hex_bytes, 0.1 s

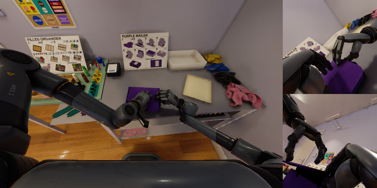R 97 496 349, -87 39 29, -32 -91 26, 1, tips 16 30 122, 23 47 123, 6 48 124, -12 46 120. L 30 481 299, 17 93 32, -45 37 -81, 57, tips 16 -10 123, 27 -84 125, 6 -83 124, -16 -84 121. Base. Head 0 53. Camera 592, 0 79 61, 100 0 0

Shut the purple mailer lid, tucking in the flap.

800800800800800800FFF8008008008008008008008008008008008007EB80A8288FC7F980367D800800800800800800800800800800800800800800800800800
